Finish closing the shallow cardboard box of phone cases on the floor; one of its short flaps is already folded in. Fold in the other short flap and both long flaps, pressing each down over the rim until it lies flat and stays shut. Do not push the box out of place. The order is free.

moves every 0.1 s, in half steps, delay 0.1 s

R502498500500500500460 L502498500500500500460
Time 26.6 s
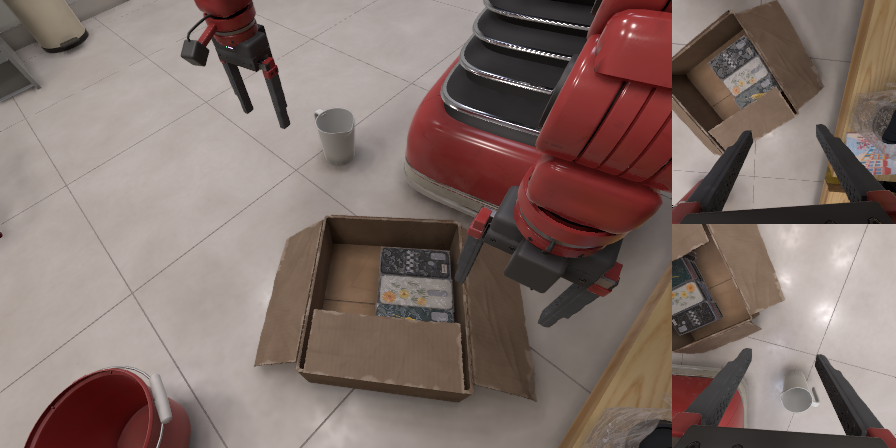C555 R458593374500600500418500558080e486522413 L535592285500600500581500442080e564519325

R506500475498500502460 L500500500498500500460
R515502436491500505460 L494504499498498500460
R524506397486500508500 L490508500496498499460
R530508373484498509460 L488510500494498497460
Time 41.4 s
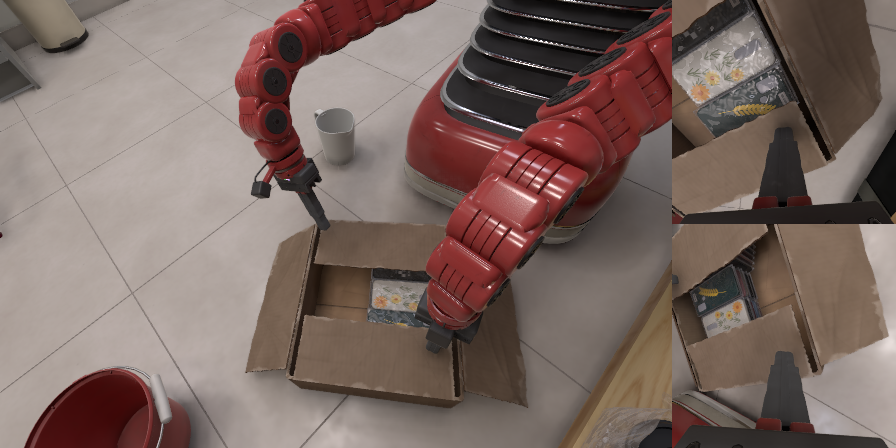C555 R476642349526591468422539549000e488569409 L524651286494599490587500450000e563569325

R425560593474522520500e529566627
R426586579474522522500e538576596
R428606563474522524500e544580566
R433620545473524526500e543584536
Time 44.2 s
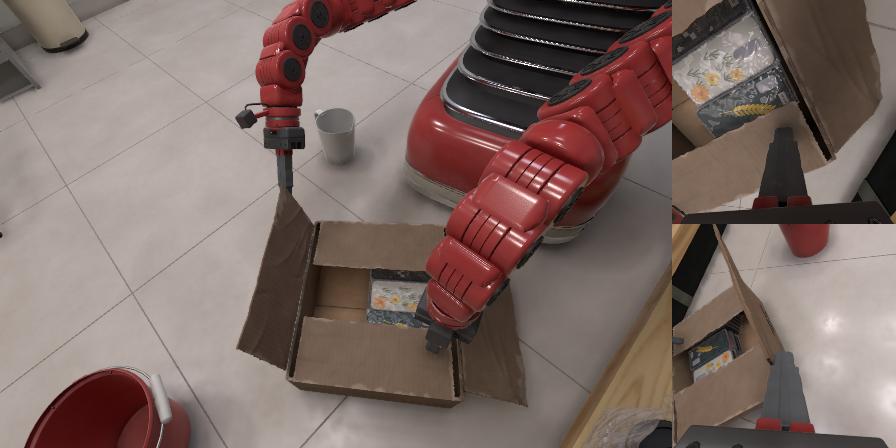C555 R464627350492577437427538556000e498575434 L524651286494599489587500450000e563570325

R616490471504500501500
R616514473504500499500
R614536475504498499500
R605552477
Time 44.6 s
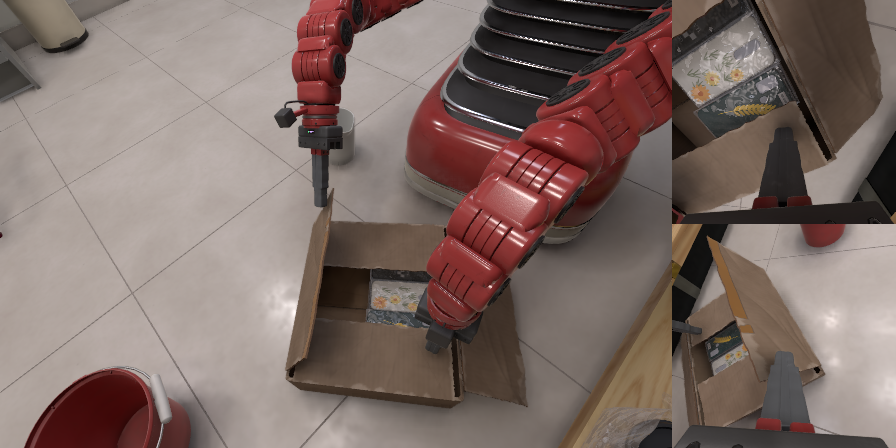C555 R482628346491579439427536558000e506577434 L524651286494599489587500450000e563570325

R590566483502498498500
R575572488502498498500
R558570492
R543566497
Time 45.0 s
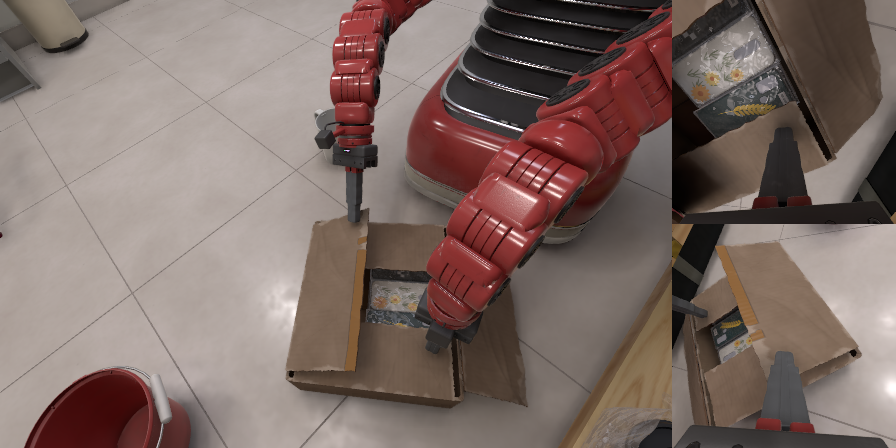C555 R496639343492580440426536557000e513583432 L524651286494599489587500450000e563570326

R529556497502500500500e515524494
R521546497
R514540500
R508532501502500500500
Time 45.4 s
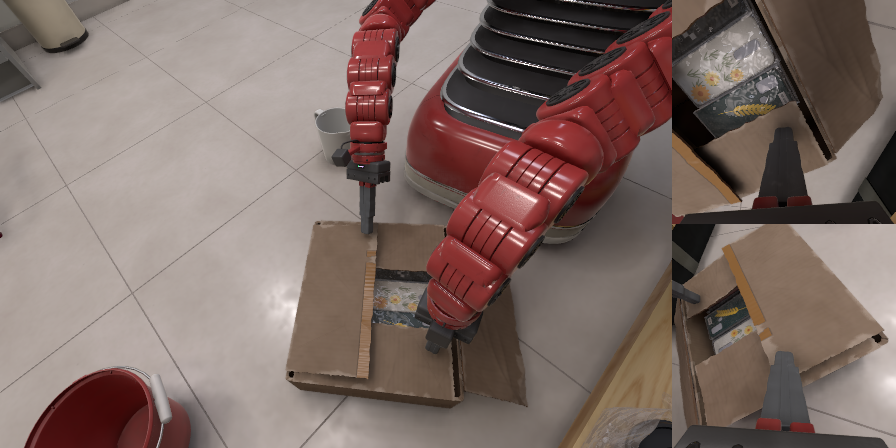C555 R500648343492580441426535558000e515587432 L524651286494599489587500450000e563570325

hold
hold
hold
hold
R506484503500484502500 L494490509498500500500
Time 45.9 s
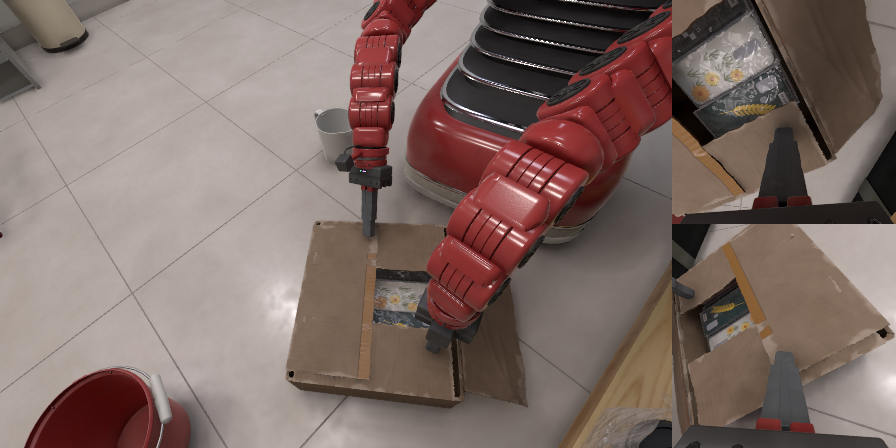C555 R500649343491580441426535558000e516588432 L524651286493599489587500450000e563570325

R511466504499468504500 L485466518497500504500
R527452511499456506500e473462516 L456448541495500507500
R540448515499452508500e489470518 L429440559494500509500
R555460522499450508500e511490520 L406458586494500509500
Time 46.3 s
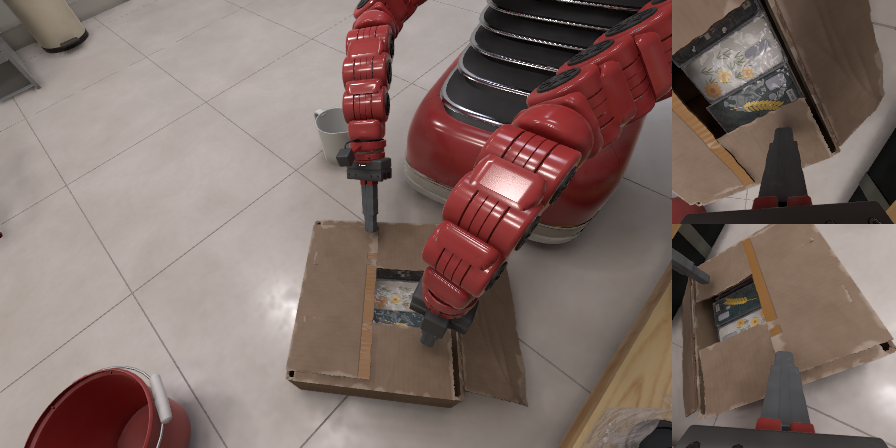C555 R503644344501580440415533542000e512583434 L518645291490599487586502450000e560568334

R565470523499448508500e515496517 L395470590494498509500e453492561
R573482523499448508500 L393486593496498510500e455496551
R573492523497450508500 L395500590498498510500
R575504523499450508500 L412518578498498510500
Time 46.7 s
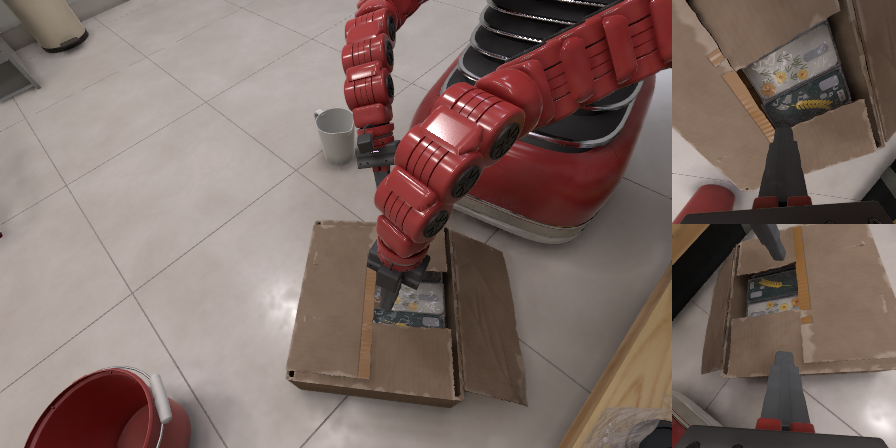C555 R514640348514580441405528516000e514581437 L502642305486598485587505451000e552567342

R575510523499450508500e508504503 L428530563
R575516523501450508500e507508497 L453538541499500508500
R571518524502450511500e505508493 L476542524501500506500
R569524524502450511500e498506487 L488534508
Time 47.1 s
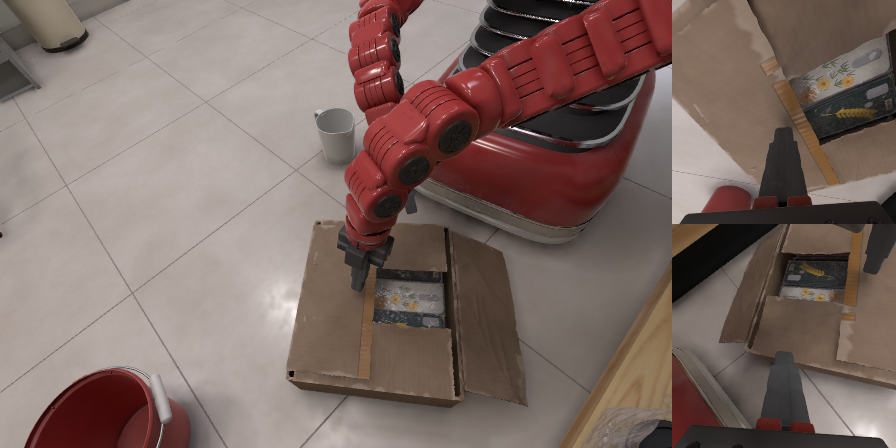C555 R526642352525581447403524490000e516582437 L492648313482597484587508451000e548567342

R565530521502450511500 L499530504
R566542517503450509500
R569556514503450507500 L500510502
R570574506499450506500
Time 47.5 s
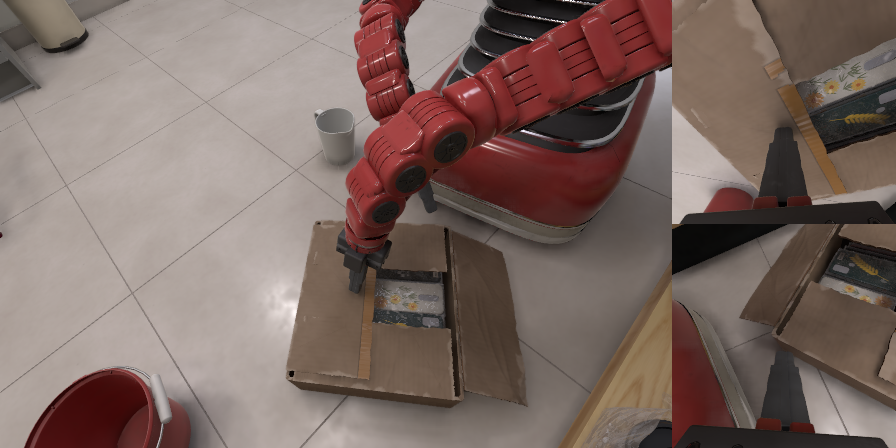C555 R537649355535583456409519463000e515584434 L492650314482597484587509451000e549568341

R573588498493450505500
R569592485485454504500
R564584472479460503500
R549562460479476507500
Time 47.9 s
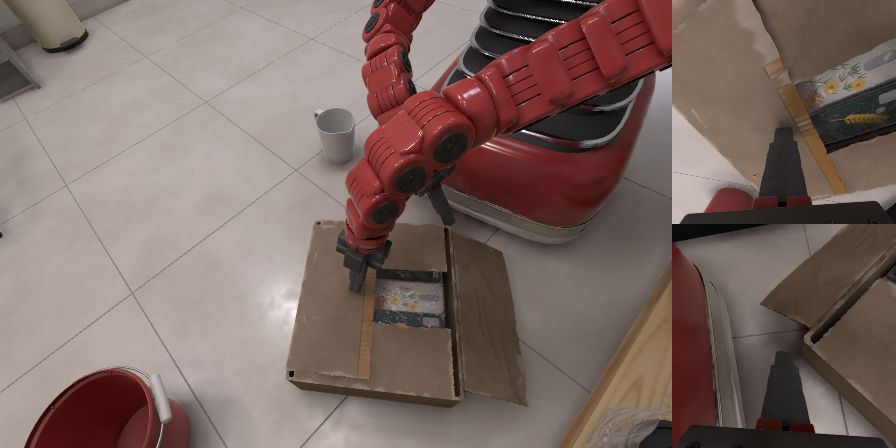C555 R548663352545581461422514440000e517593427 L492650314482597484587508451000e548568341

R537536451482492509500
R527514446486506512500
R521504449492514511500
R522498457
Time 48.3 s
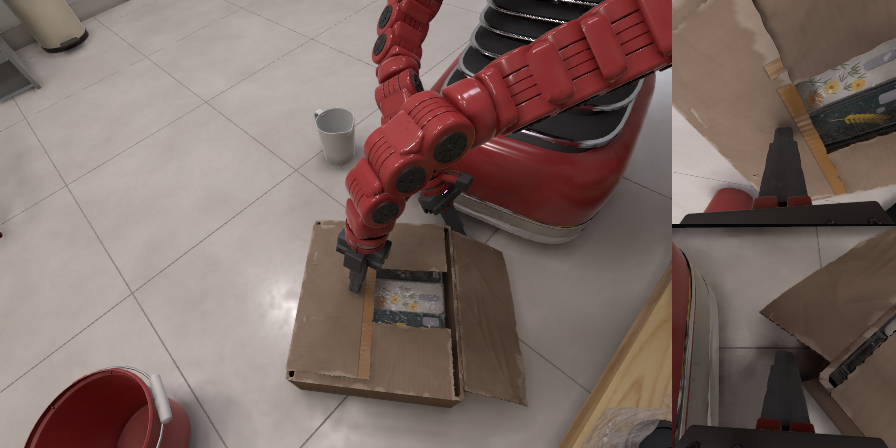C555 R553668345541579456422505437000e522598422 L492650314482597484587508451000e548568341

R528494464497508504500
R541482474492498497500
R550466482487490492500
R549438486482486497500
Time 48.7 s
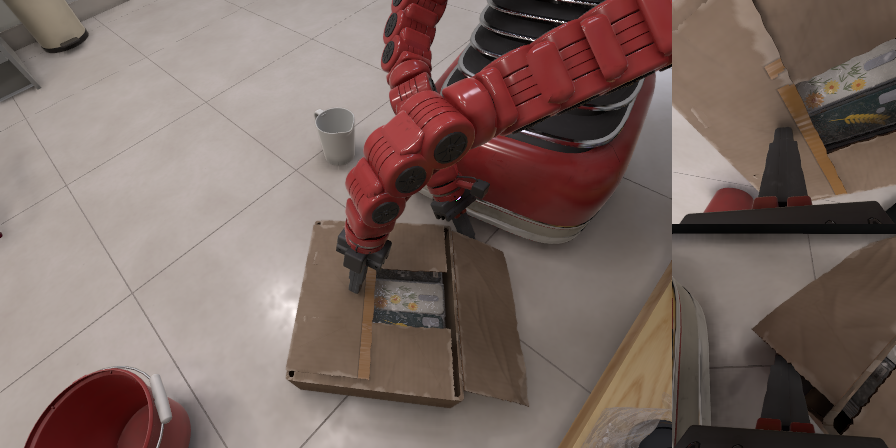C555 R559666340541578452421503438000e526600420 L492650314482597484587509451000e548568341

R539412488479486507500
R515394492483492519500
R490388498487498526500
R469386501496498526500
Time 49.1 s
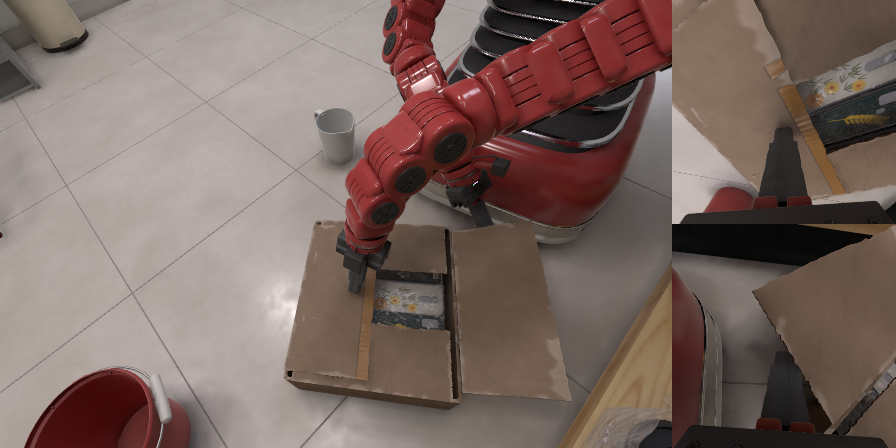C555 R563651338538576447425491434000e527595423 L491650313481597484587509451000e548568341

R457390505501496520500
R440398504504492515500
R428410506504490511500
R410428507503490509500
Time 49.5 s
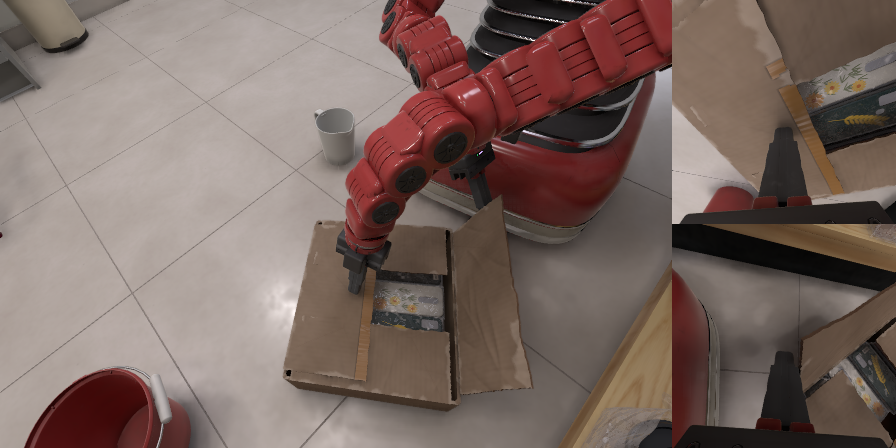C555 R555634339531580448429484432000e523587422 L491650313481597484587509451000e548568341

R395446507501492508500
R385470507498494510500
R380490504496498511500e448476518
R376516501494502513500e455482525
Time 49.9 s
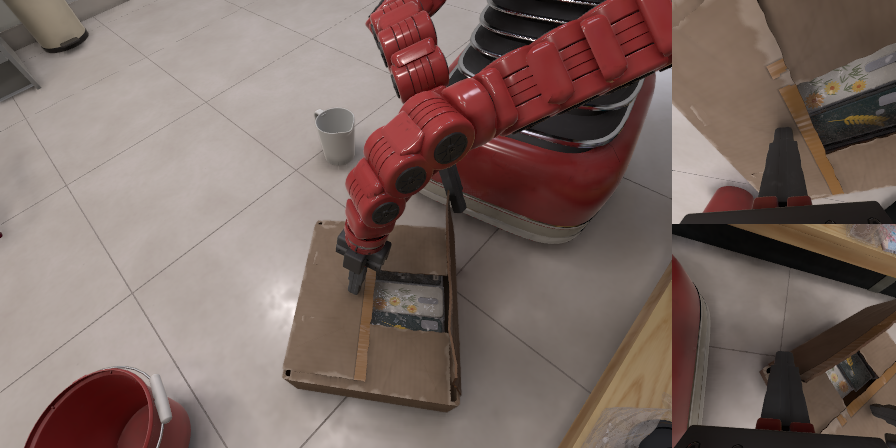C555 R537628340529581449432480430000e516582423 L491650313481597484587509451000e548568341

R380540502491506515500e466492531
R392564504491510517500e480502533
R410578507491510519500
R432582507493510517500
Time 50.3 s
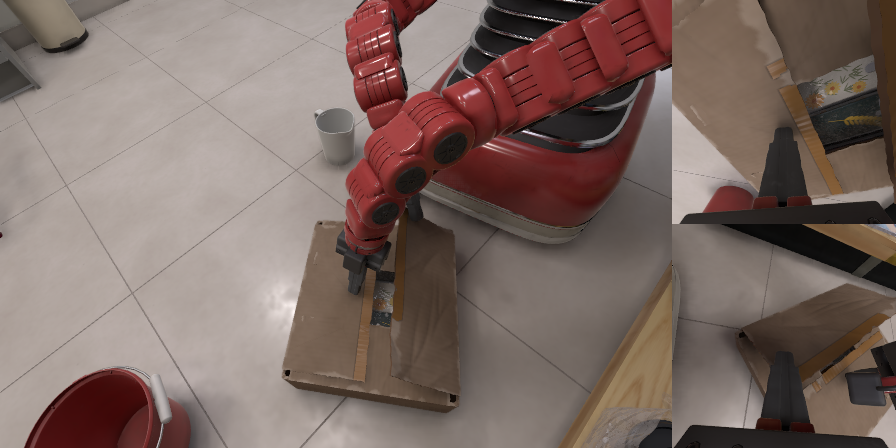C555 R520636340521580444431472433000e511582427 L491650313481597484587509451000e548568341

R450578506494508513500
R470568507496506510500
R481556507499506508500
R491536505499504506500
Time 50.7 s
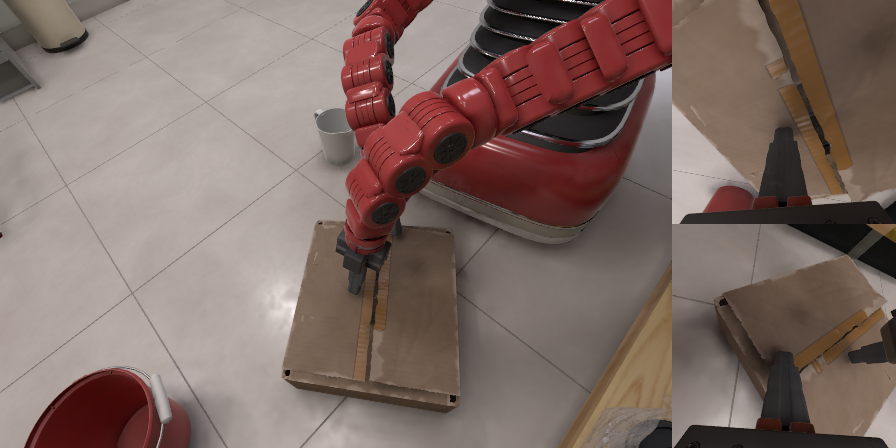C555 R513647341515580441431466436000e512586429 L491650313481597484587509451000e548568341

hold
hold
hold
R505508507 L508512512
R510510512502500500500 L516514515502498498500
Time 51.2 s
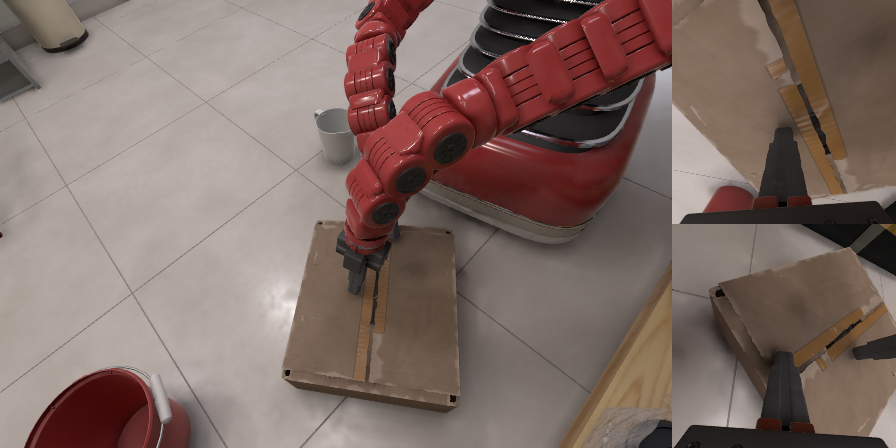C555 R513649341513579441431464437000e513587430 L491650313481597483587509451000e549568341

R517510517 L523514520
R519510519502498500500 L529514521503498496500
R519510519 L529514521503498496500
R517510517 L530514517503498494500
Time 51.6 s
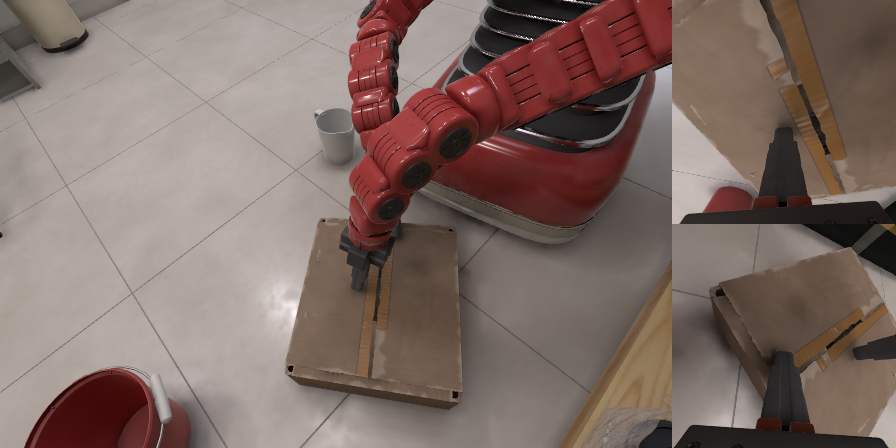C555 R515649343513579441431464437000e515587432 L494650315481597483587509452000e551571347

R514508513502498500500 L524514514
hold
hold
hold
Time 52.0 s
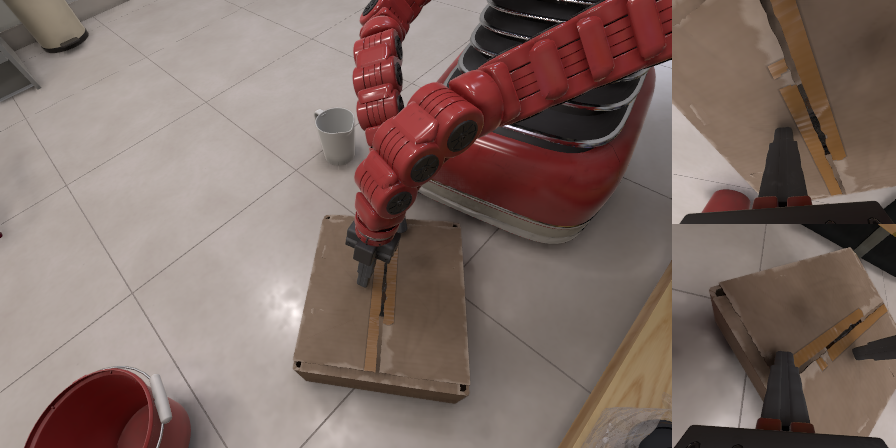C555 R517649344513579441432464437000e515586434 L496650317482597483588508452000e551571349

R500490502 L508492503
R502470502502500498540 L506468499503500496540
R502444502502500500540 L498438489502500498540
R504424501500500500540 L485414479502500500540
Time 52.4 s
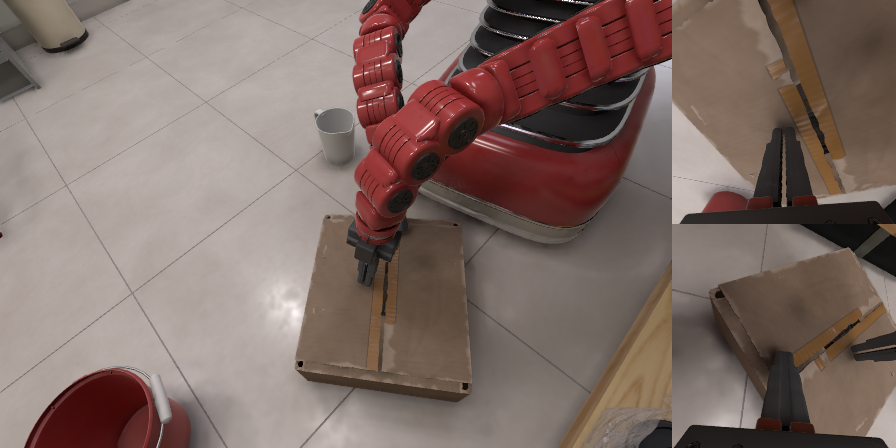C555 R518646345514580441431465436011e515585434 L496647316483597484588508453018e551570350

R510416502500500500540 L477410468500500500540
R512418502500500500540 L470416460500500500540
R512442502500498500540 L477440466500500500533
R508468503
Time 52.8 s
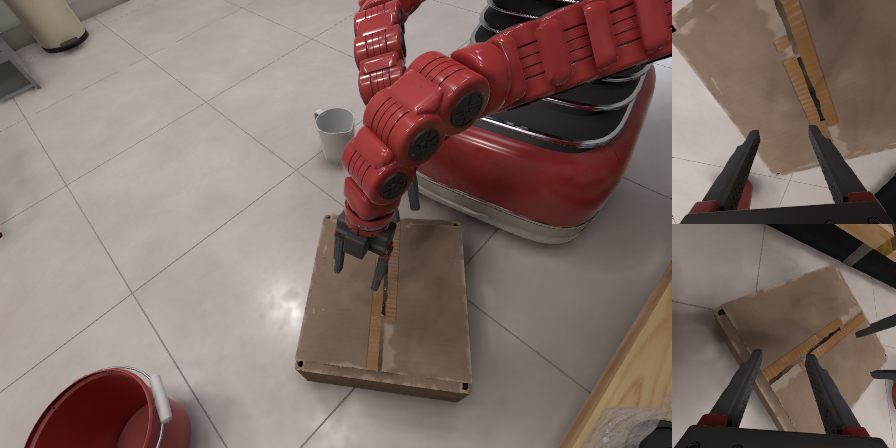C555 R519633345513580441432464436069e515579435 L492633311483597484588508453075e548561344

hold
R502496500500500498500
hold
hold
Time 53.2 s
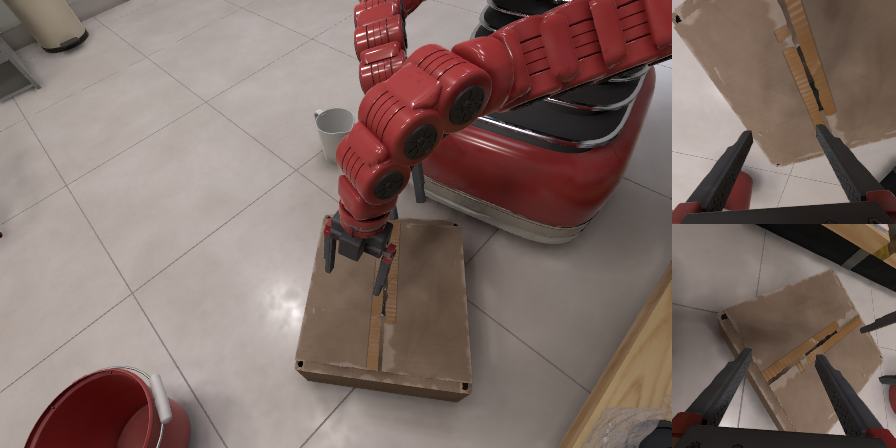C555 R519632345514580441432465436080e515579434 L492632310483597485588508453079e547560343

hold
hold
L500498500
hold
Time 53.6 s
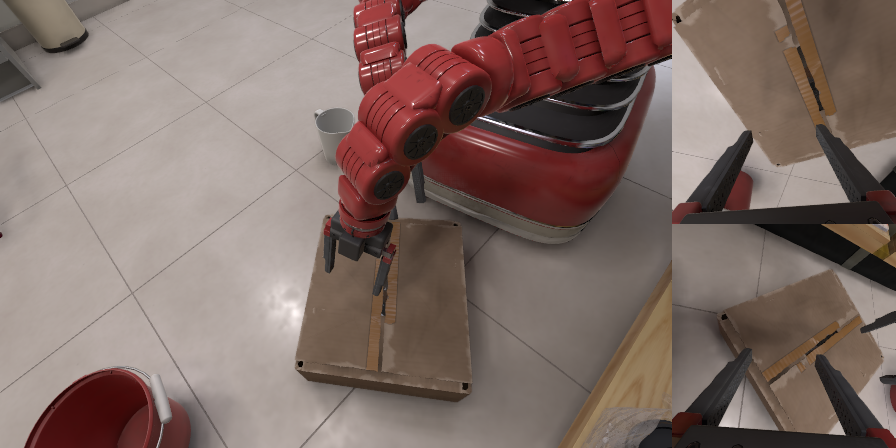C555 R520632345514580441431465436080e515579434 L492632310483597485588508453079e547560343

hold
R500498502
hold
hold
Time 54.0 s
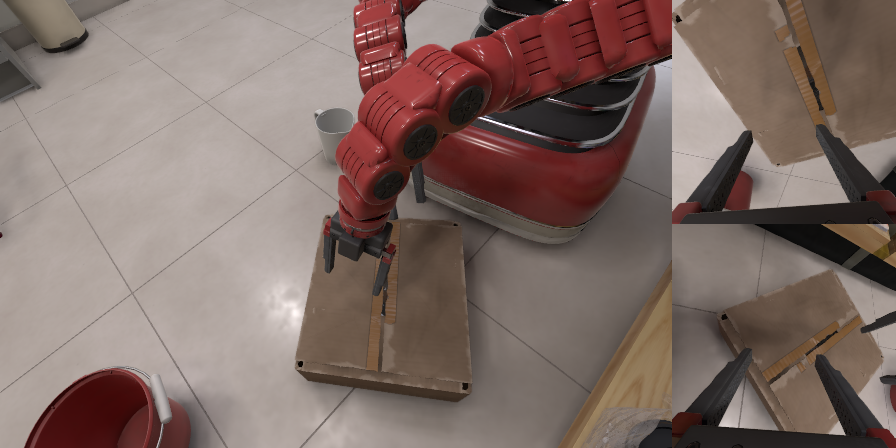C555 R520632345514580441431465436080e515579434 L492632310483597485588508453079e547560343

done
